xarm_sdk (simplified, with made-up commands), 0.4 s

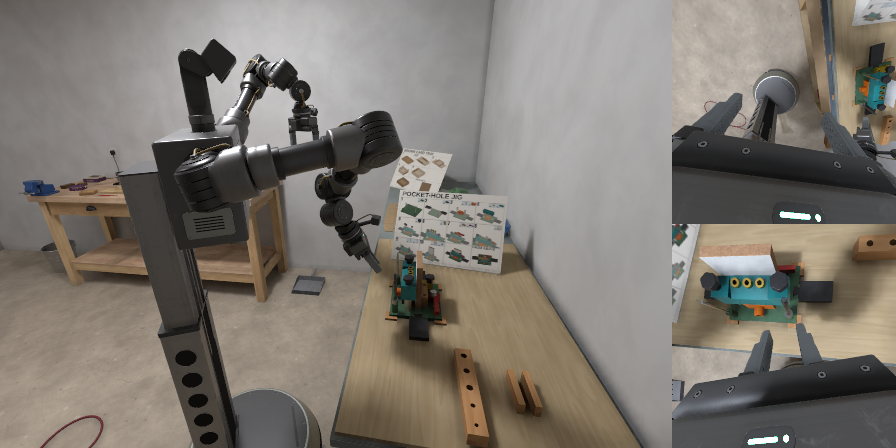R 487 -161 195, 53 -9 -84, -19 -98 -1, 34. L 359 260 489, 0 0 -100, 57 -82 0, 110. Base. Camera 189 -998 691, 20 91 -37, 97 -23 -5
right.set_servo_cartesian([487.0, -161.5, 195.4, -179.4, -32.4, -11.1])
right.set_gripper_position(260)
left.set_servo_cartesian([359.4, 260.2, 488.7, 179.9, -0.2, 34.7])
left.set_gripper_position(850)
base.move(0.0, 0.0, 0.0)

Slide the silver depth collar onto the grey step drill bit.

right.set_servo_cartesian([416.5, -138.4, 195.0, -179.8, -32.3, -11.0])
left.set_servo_cartesian([359.3, 261.2, 488.3, 179.8, -0.2, 34.7])
base.move(-0.2, 0.0, 0.0)
